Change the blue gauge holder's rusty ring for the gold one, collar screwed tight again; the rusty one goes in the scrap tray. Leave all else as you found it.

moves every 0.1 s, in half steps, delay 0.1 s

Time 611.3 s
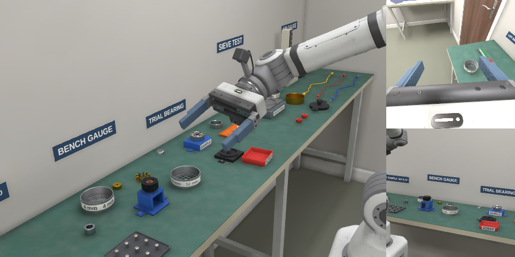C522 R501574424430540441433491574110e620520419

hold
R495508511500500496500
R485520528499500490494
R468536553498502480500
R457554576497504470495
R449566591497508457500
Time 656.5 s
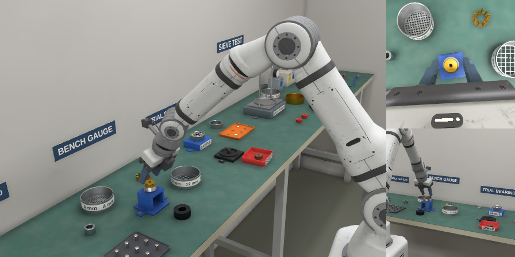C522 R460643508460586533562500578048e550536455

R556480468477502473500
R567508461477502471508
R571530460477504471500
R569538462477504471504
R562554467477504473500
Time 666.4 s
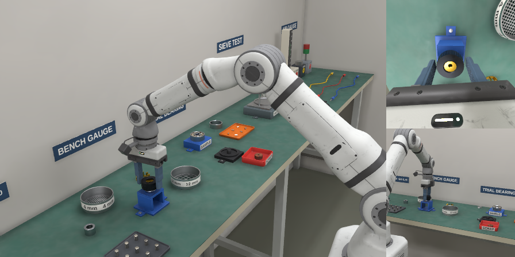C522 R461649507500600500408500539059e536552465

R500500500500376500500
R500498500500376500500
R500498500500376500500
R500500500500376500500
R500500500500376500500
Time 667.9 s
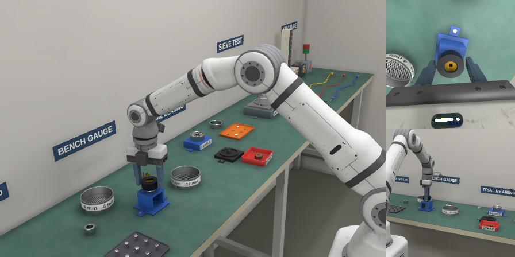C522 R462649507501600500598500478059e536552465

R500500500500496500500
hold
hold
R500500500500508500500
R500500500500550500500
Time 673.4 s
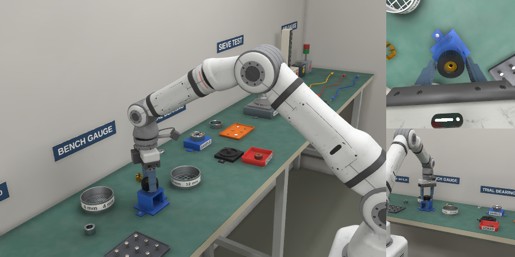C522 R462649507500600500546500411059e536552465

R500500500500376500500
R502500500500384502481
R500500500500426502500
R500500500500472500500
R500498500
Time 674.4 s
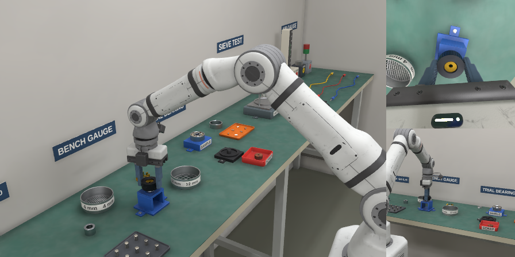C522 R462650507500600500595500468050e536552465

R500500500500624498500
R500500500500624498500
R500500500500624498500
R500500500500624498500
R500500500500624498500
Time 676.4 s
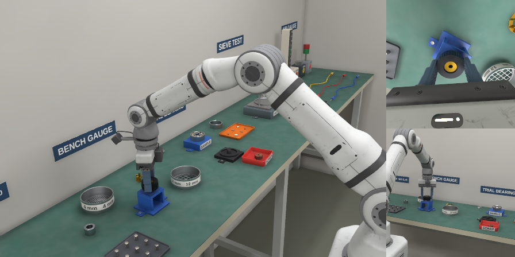C522 R462650507500600500515500599050e536552465

hold
hold
R500500500500500500510
hold
hold
hold
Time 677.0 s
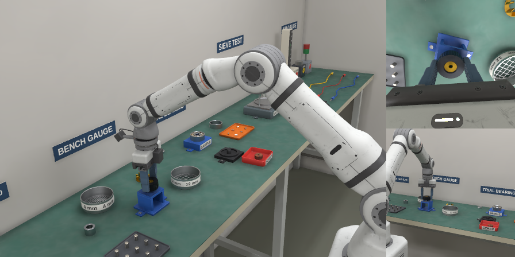C522 R462650507500600501529499596052e536552465

R502498500498492500500
R502498500500454500500
R500498500500412500500
R498500498500390500500
R500500500500386500500
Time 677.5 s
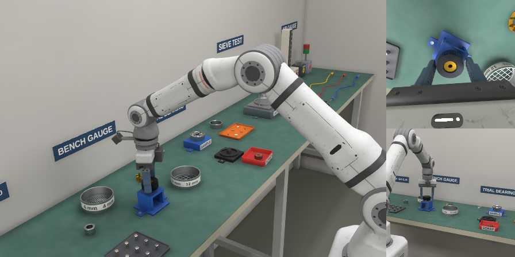C522 R462650507500600500497500600060e536552465

R500500500500384502500
R500498500500384502500
R500498500500384500500
R502500500500384500500
R502500500500386500500
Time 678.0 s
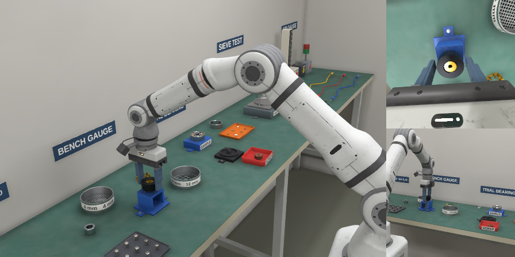C522 R461650507500600500418499557060e536552465

R500500500500386500500
R500498500500384500500
R500500500500384500500
R500500500500386500500
R500500500500386500500
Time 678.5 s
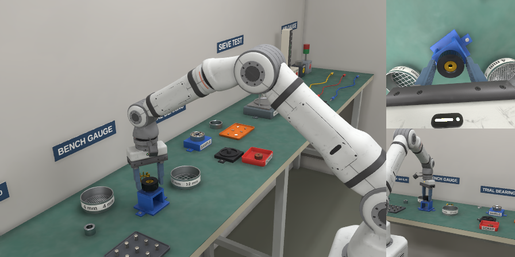C522 R462650507500600500414500449060e536552465

R500500500500384500500
R502498500500384500500
R500498500500384500500
R500500500500386500500
R500500500500386500500
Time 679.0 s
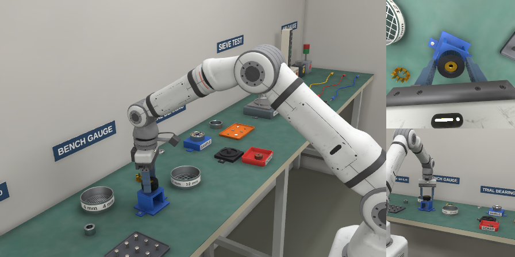C522 R462650507500600500500500400060e536552465

R500500500500384500500
R500498498500384502500
R500500498500392502481
R502500500500432500500
R500500500500474500500
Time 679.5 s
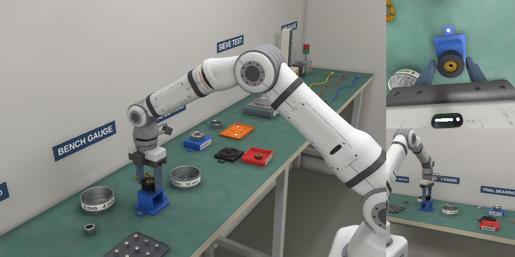C522 R462650507500600500585500447056e536552465

hold
R500500500500508500500
R500500500500548500500
R500500500500592500500
R500500500500616498500
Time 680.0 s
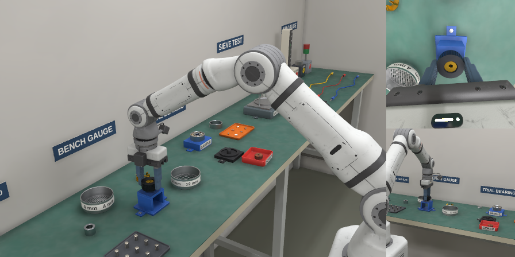C522 R462650507500600500584500446049e536552465

R500500500500622498500
R500500500500622498500
R500500500498622500500
R500500500500620500500
R500500500500620500500
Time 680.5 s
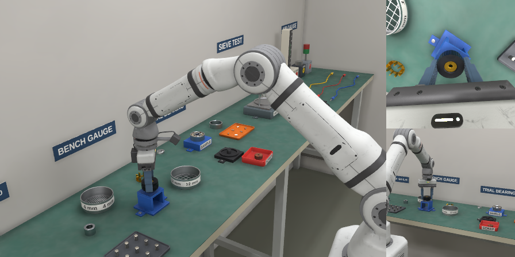C522 R462650507500600500493500400049e536552465

R500500500500622500500
R500500500500622500500
R500500500500622500500
R500500500500622500500
R500500500500622500500
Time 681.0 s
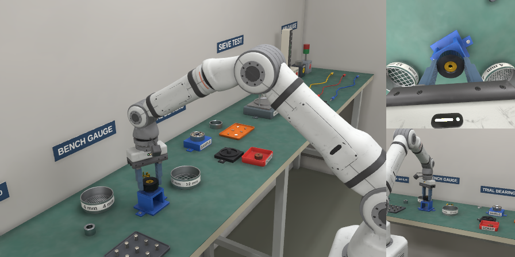C522 R462650507500600500408500460049e536552465

R500500500500620500500
R500500500500620500500
R500500500500622500500
R500500500500622500500
R500500500500622500500
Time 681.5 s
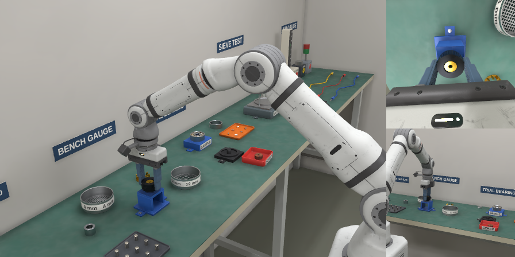C522 R462650507500600500422500562049e536552465

R500500500500616500500
R500500500500604500500
R500500500500584500500
R500500500498562500500
R500500500500536500500
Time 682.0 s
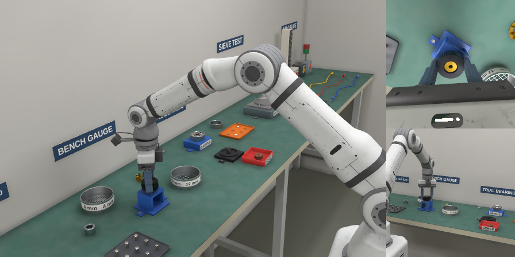C522 R462650507500600501501499600050e536552465

R500500500498516500500
hold
hold
R500500500500504500514
hold
hold
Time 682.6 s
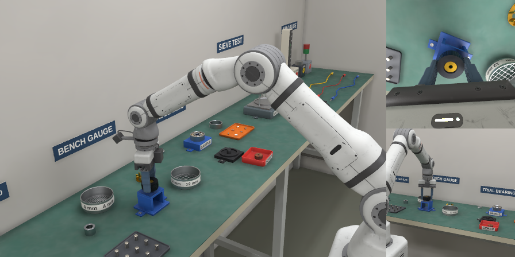C522 R461650507500600501516500599050e536552465

hold
hold
R502498500
R502496500500500500506
R500480500
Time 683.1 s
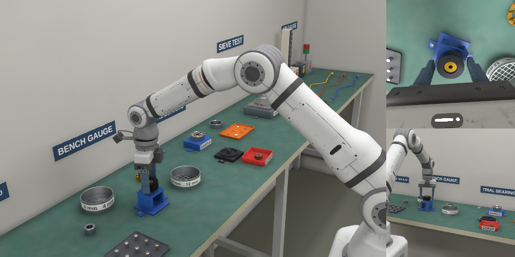C522 R462650507500600500517500598064e536552465

R500462500500500500513
R502448498505500511500
R504446498512500521515
R509450495515500526500
R513458491515500528512
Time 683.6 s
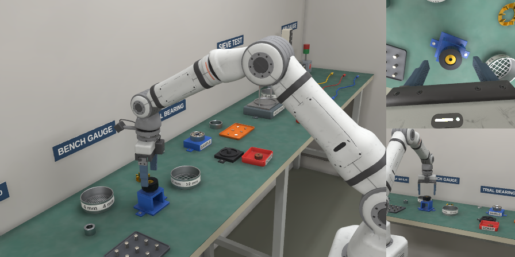C522 R462641507492600504518497598092e541545462

R519468490515500528500
R523470489515500526508
R523476489512500519500
R519482488509500513500
R511490493503500506500
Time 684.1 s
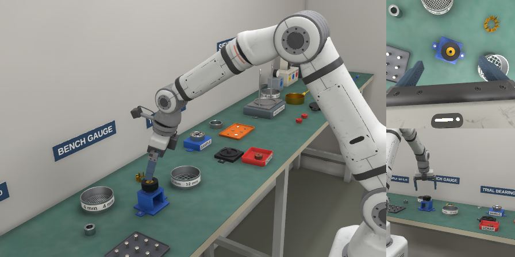C522 R467632504470594517519488598110e556532454

hold
hold
R500502502500500500500
hold
hold
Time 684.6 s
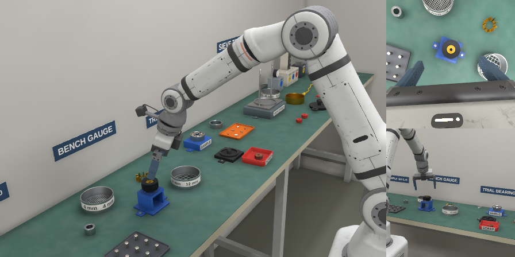C522 R468631503467593518519487597110e558531453

hold
hold
hold
hold
hold
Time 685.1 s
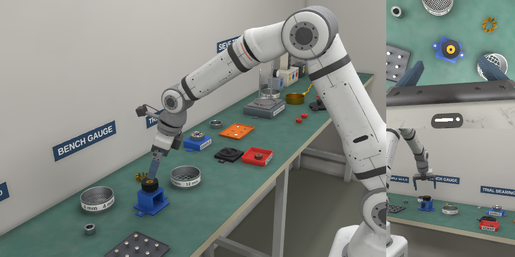C522 R468631504467593518519487597110e558531453

hold
hold
hold
hold
hold
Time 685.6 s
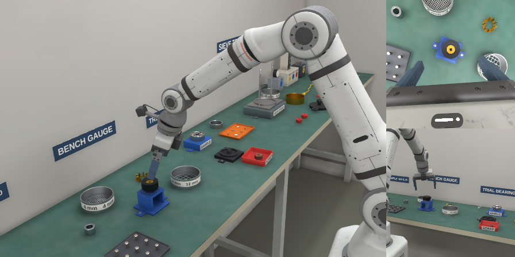C522 R468631504467593518519487597110e558531453

done
